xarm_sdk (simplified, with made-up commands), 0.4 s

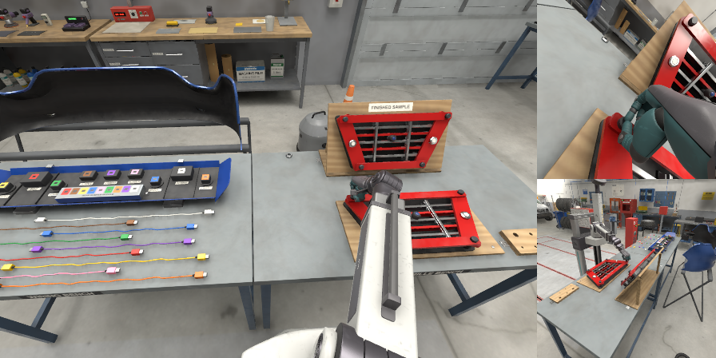R 614 -208 58, 0 -1 -100, 100 1 0, 0, tips 17 40 102, 20 52 101, 6 36 87, -8 31 78, -18 32 70. Base. Head -3 47. Camera 30 167 804, 68 -4 -73, -5 -100 0
arm.set_servo_cartesian([614.0, -208.4, 58.3, 179.8, 0.3, 90.3])
arm.set_gripper_position(0)
arm.move_thumb(16.8, 39.5, 101.7)
arm.move_index(20.2, 52.1, 101.3)
arm.move_middle(6.1, 36.2, 86.7)
arm.move_ring(-8.2, 30.9, 78.4)
arm.move_little(-18.2, 32.0, 70.2)
base.move(0.0, 0.0, 0.0)
head.move(-3.0, 46.9)

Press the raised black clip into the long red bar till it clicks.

arm.set_servo_cartesian([614.8, -208.4, 42.9, 180.2, 0.7, 90.8])
arm.move_thumb(18.0, 42.1, 103.8)
arm.move_index(19.9, 53.2, 102.9)
arm.move_middle(6.2, 36.6, 86.5)
arm.move_little(-17.9, 32.1, 69.9)
